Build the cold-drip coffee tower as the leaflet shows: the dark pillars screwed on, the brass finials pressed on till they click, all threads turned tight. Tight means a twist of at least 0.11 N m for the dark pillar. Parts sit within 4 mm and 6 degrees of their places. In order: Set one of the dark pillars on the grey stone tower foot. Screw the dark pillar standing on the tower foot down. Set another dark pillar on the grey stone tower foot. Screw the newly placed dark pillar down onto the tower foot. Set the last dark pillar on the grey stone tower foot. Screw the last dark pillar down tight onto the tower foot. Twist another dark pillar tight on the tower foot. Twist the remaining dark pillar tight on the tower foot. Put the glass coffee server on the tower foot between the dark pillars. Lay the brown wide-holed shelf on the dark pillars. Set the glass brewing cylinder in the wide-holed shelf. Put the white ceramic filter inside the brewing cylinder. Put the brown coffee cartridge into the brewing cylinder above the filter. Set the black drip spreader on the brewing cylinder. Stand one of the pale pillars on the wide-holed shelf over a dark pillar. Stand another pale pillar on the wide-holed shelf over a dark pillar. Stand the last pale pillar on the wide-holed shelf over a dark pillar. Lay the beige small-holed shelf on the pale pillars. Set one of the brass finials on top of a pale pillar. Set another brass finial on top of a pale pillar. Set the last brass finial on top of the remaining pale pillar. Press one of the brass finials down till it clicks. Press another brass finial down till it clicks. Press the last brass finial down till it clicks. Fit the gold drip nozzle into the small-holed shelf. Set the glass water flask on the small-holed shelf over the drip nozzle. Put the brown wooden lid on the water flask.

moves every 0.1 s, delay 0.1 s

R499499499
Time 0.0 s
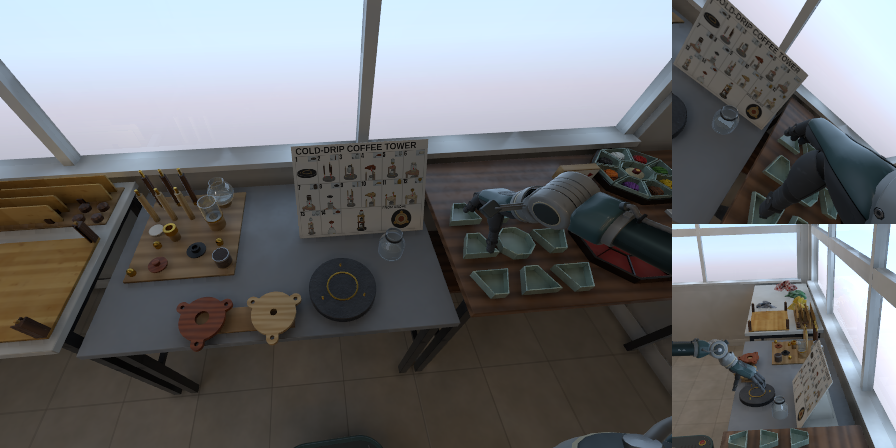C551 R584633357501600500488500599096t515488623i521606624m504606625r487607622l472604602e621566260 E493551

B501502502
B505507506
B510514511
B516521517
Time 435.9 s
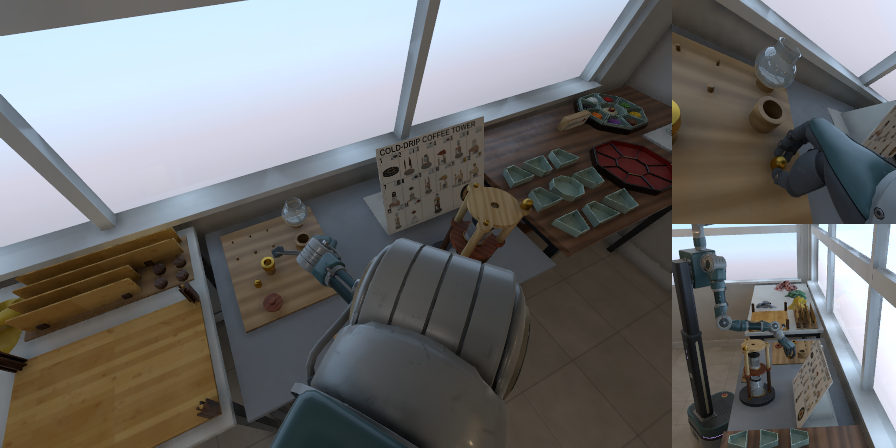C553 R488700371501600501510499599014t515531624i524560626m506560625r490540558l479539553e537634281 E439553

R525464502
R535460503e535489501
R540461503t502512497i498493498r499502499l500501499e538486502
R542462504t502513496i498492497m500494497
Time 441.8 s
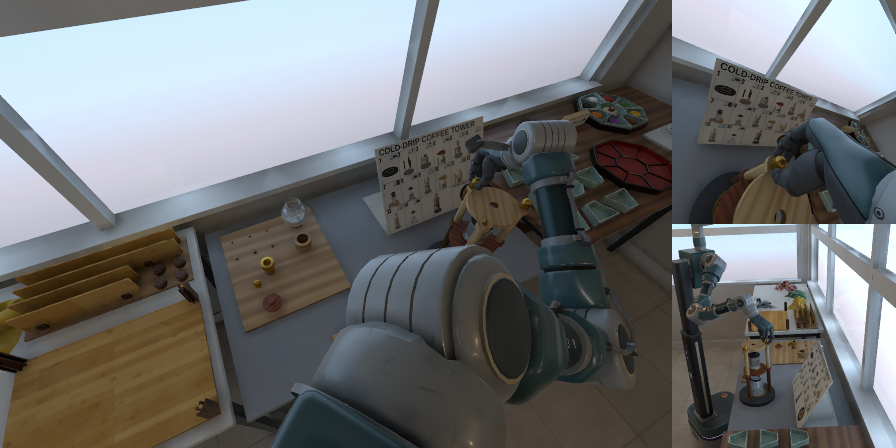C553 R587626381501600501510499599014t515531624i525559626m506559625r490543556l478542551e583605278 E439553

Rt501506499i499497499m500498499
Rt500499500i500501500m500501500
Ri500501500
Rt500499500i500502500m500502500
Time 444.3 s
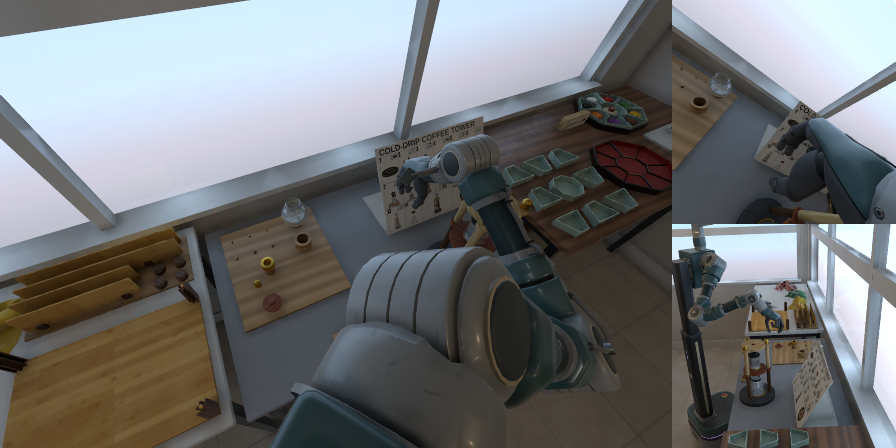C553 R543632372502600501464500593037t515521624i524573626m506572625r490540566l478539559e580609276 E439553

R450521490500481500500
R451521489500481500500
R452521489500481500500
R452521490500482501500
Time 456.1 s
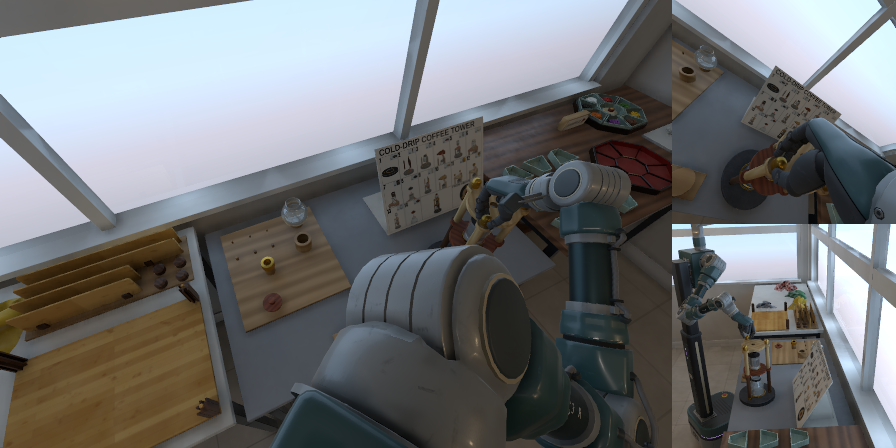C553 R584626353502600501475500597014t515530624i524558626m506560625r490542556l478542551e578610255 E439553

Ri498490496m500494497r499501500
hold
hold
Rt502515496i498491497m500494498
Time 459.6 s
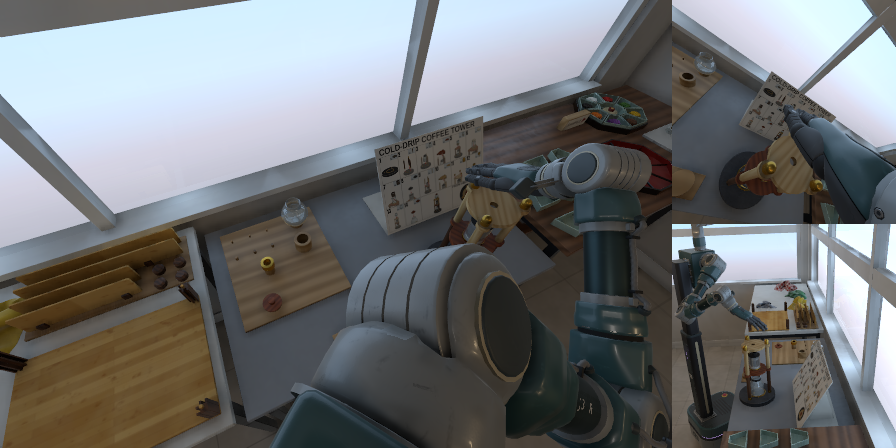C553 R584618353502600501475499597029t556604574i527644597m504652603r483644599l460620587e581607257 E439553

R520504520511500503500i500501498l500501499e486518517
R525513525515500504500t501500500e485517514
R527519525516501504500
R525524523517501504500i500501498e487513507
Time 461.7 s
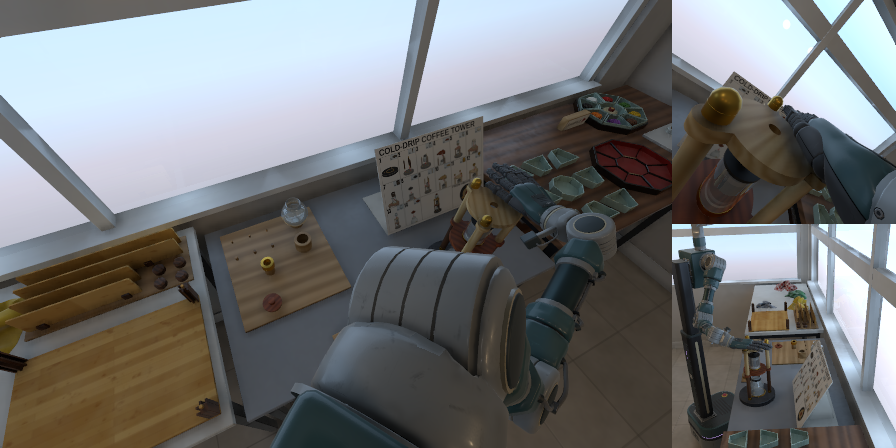C553 R605643374489588546478452585028t556604574i526641600m504653602r483645597l460623585e565622269 E439553

R499506499
R499508499
R499510500
R499512500
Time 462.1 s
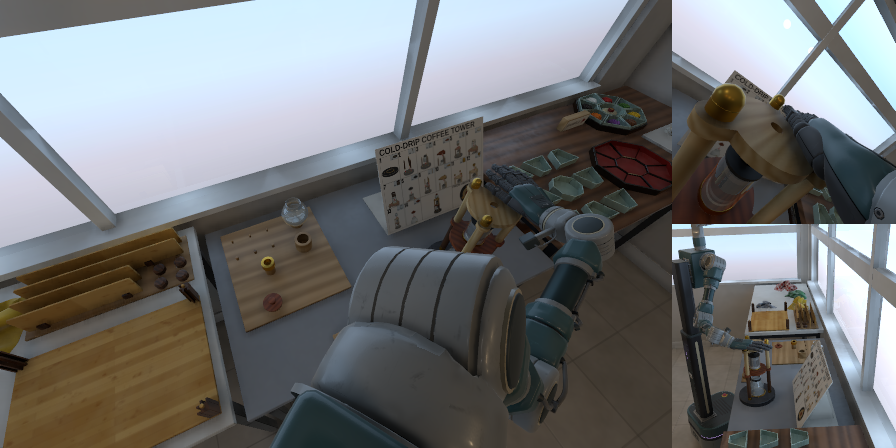C553 R605644374490588546478453585028t556604574i526641600m504653602r483645597l460623585e566622270 E439553

R499514499
R498516499
R498518499
R500501501500500500500
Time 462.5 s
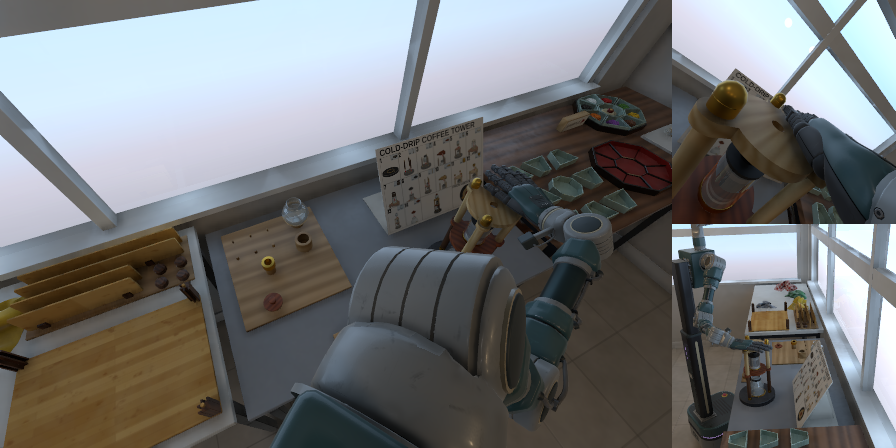C553 R606644375491588546477453585028t556604574i526641600m504653602r483645597l460623585e566622271 E439553

R499500500500500502500
hold
hold
hold
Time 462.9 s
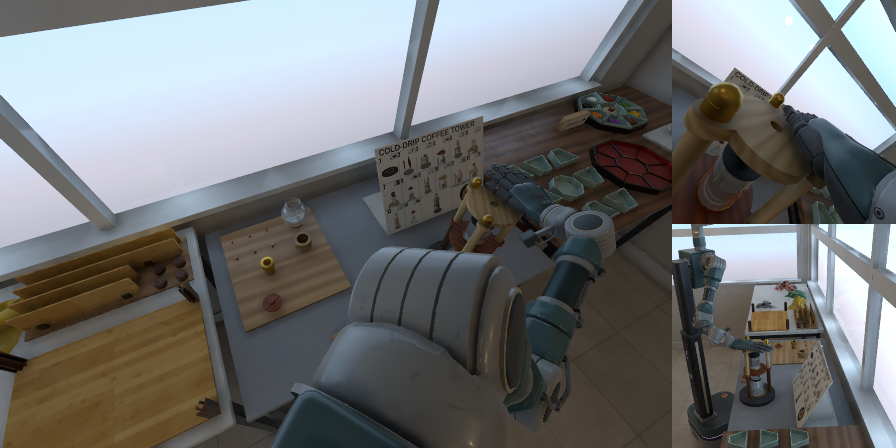C553 R605644374491589545477454586028t556604574i526641600m504653602r483645597l460623585e566622270 E439553

hold
hold
R498494499501500501500
R496486500501499501500
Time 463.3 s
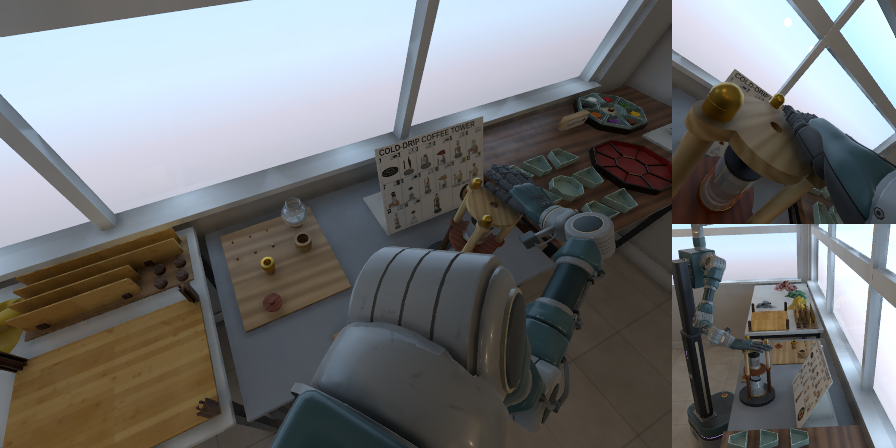C553 R605644374490589545478454586028t556604574i526641600m504653602r483645597l460623585e566622270 E439553

R485480507501497501500
R472478515501493501500
R461484522500490501500
R456493525500489501500
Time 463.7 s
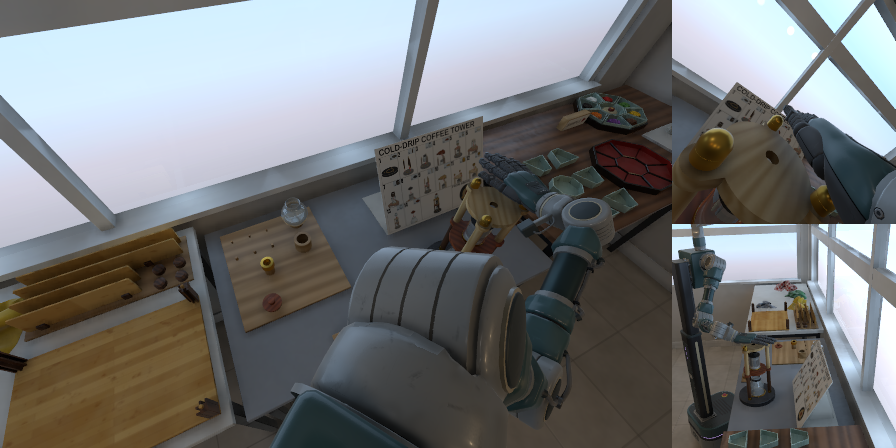C553 R597636378486588546473452584028t556604574i526641600m504653602r483645597l460623585e566621271 E439553

R456502525501490501500
R461507522501491501500
R474512514
R487514506500498500500
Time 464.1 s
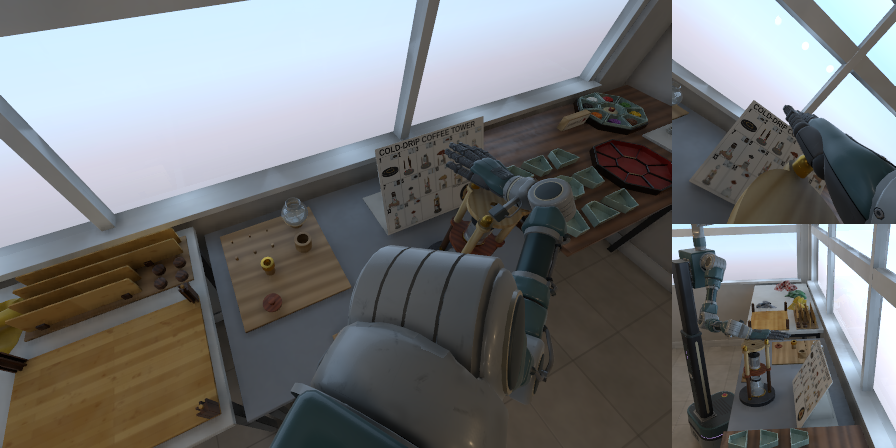C553 R581637388479588543462452579028t556604574i526641600m504653602r483645597l460623585e565622277 E439553

R495510500
hold
R499500499
hold
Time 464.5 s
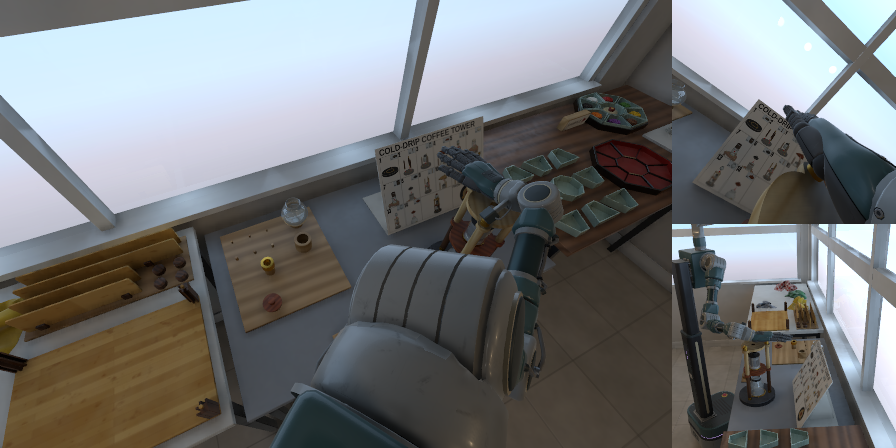C553 R579641388479588543461452579028t556604574i526641600m504653602r483645597l460623585e563623279 E439553

hold
R499502499
R499504499
R498505499
R498505500
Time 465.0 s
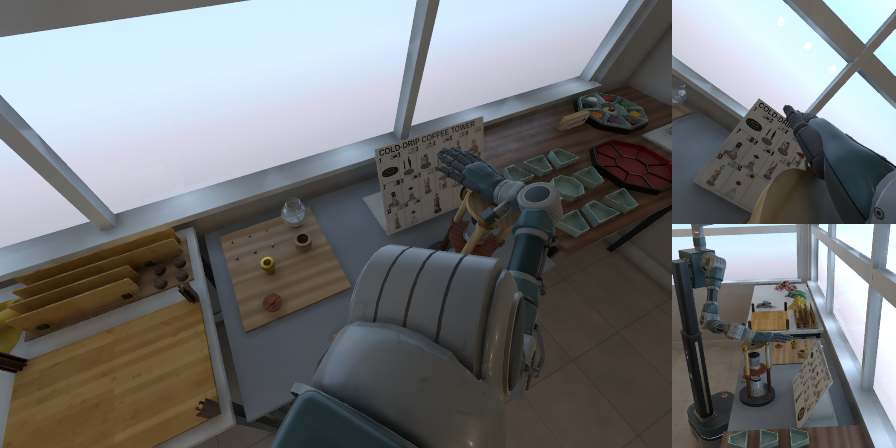C553 R579642388478588543461452579028t556604574i526641600m504653602r483645597l460623585e562623279 E439553

R498506500
R499506499
R499507499
R499509499
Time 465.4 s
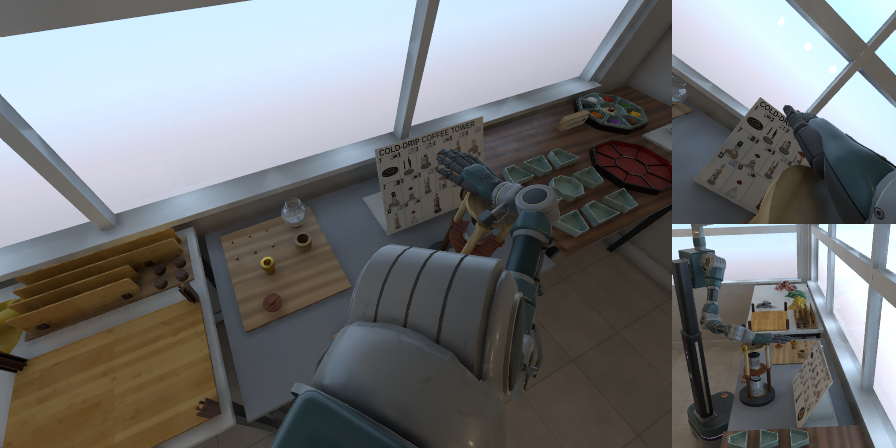C553 R579643389479588543461452579028t556604574i526641600m504653602r483645597l460623585e562624279 E439553

R499511500
R499513500
R499515499
R498517499
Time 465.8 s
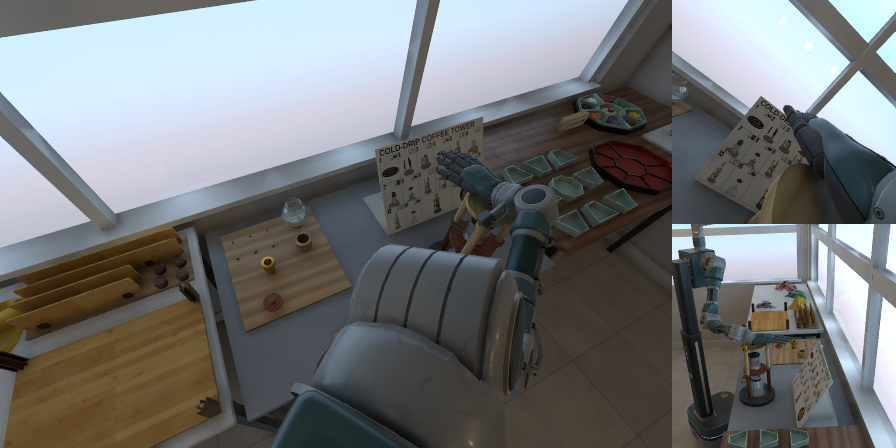C553 R580644390480588543461452579028t556604574i526641600m504653602r483645597l460623585e563623280 E439553

R498519499
R499501500500500501500
hold
hold
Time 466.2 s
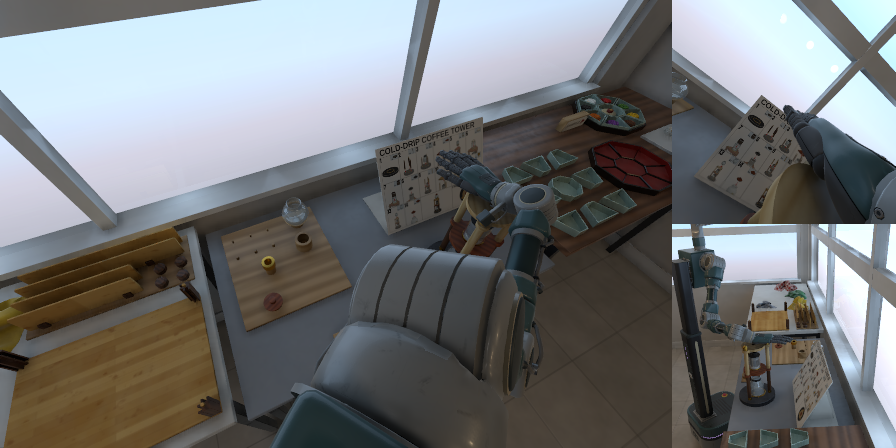C553 R580644390481589542460454579028t556604574i526641600m504653602r483645597l460623585e564623281 E439553

hold
hold
hold
hold
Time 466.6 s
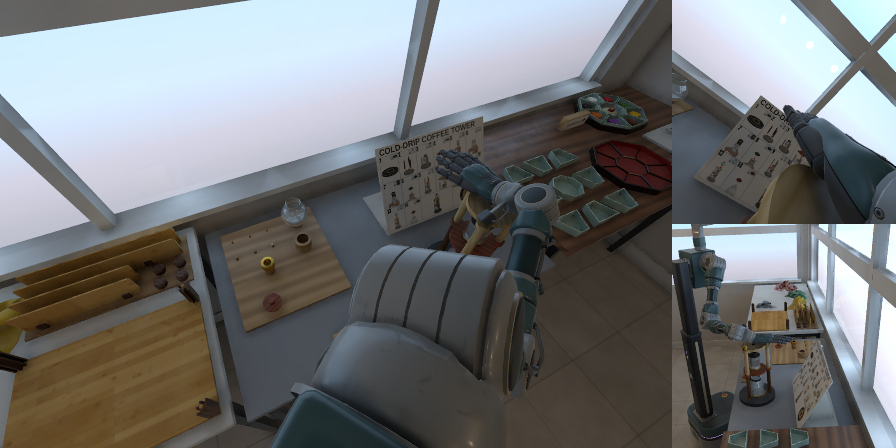C553 R579644389480588543460453579028t556604574i526641600m504653602r483645597l460623585e563623279 E439553

R498495499500500502500
R498488496500499502500
R497481487501495501500
R496479474501491500500
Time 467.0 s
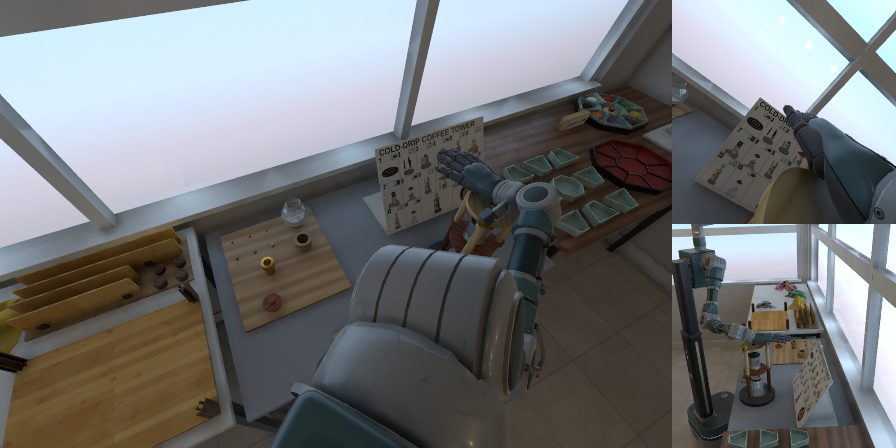C553 R579642388479588542461452579028t556604574i526641600m504653602r483645597l460623585e563623278 E439553

R495484464500487500500
R494491459500484500500
R493497458500483501500
R493500458500483501500
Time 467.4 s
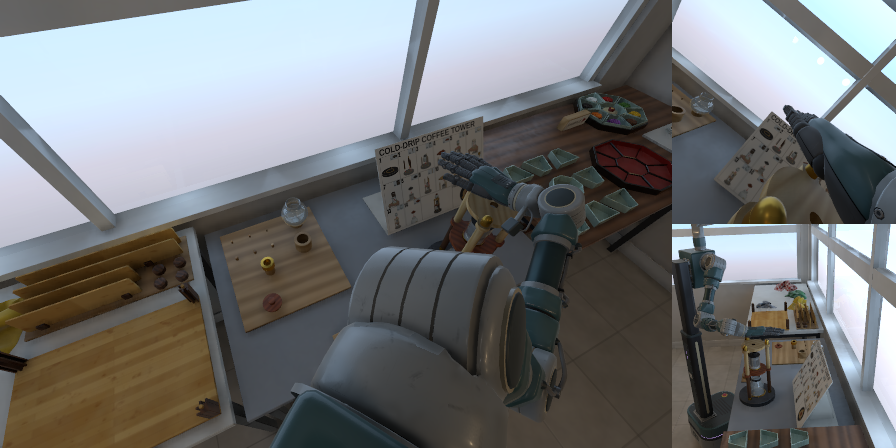C553 R577635373471588538446452569028t556604574i526641600m504653602r483645597l460623585e567621269 E439553

R493504460500485500500
R493509464500487500500
R495513476499492500500
R497514489
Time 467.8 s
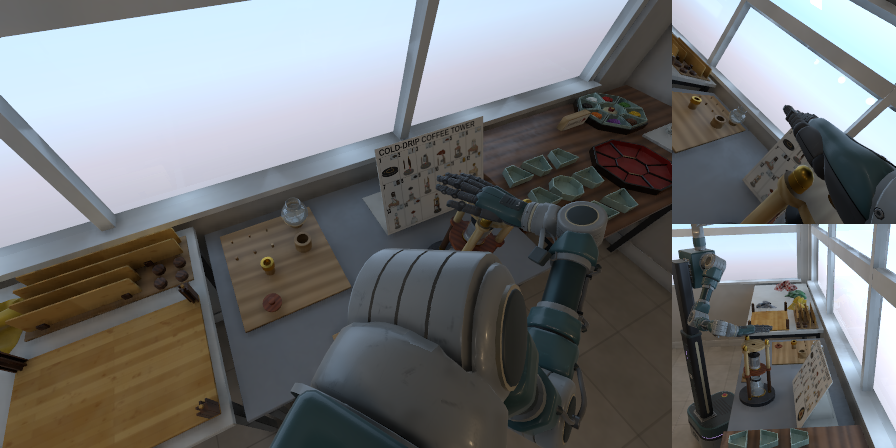C553 R574637358464588532434452557028t556604574i526641600m504653602r483645597l460623585e568620263 E439553

R498510497
hold
hold
hold
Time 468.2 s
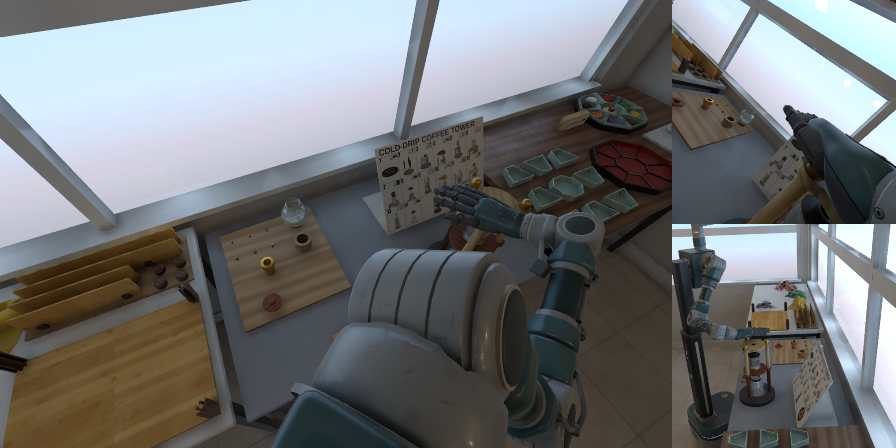C553 R574641355463588530432452556028t556604574i526641600m504653602r483645597l460623585e567621261 E439553

R498501500
R498503500
R499505500
R499505500
R498505500
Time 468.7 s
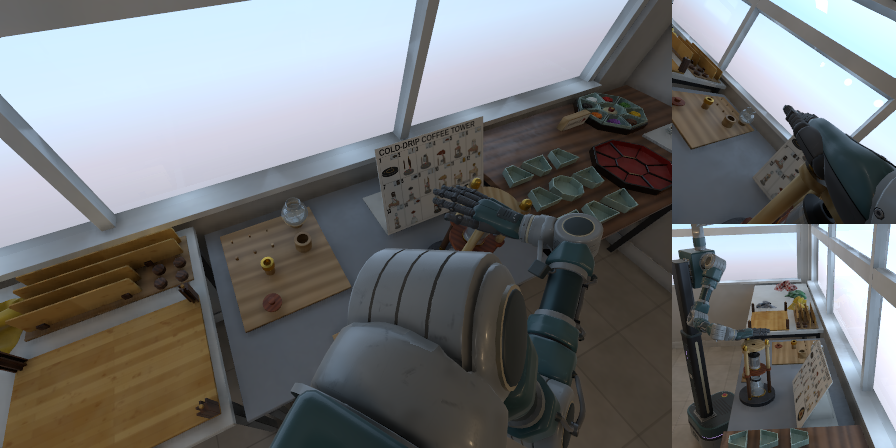C553 R574642355463588530432452556028t556604574i526641600m504653602r483645597l460623585e567621262 E439553

R498505499
R499506499
R499508499
R498510500
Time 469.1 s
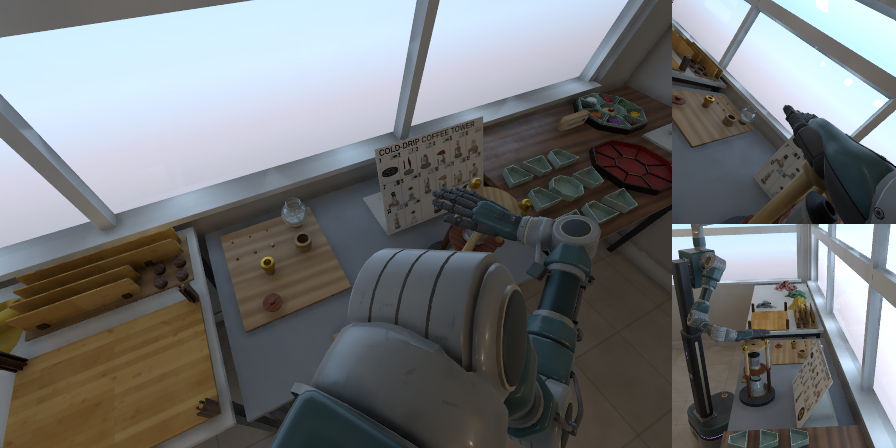C553 R574644356463588530432453556028t556604574i526641600m504653602r483645597l460623585e567621262 E439553

R498512500
R498513500
R498515499
R498516499
